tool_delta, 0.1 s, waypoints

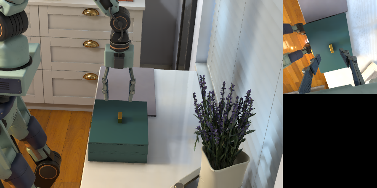R -36 827 1393, 1 100 0, 100 -1 1, 70. Base. Camera 1015, 3 51 86, 100 -5 0

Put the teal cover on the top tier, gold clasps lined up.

R501493482501501500500 B500500500
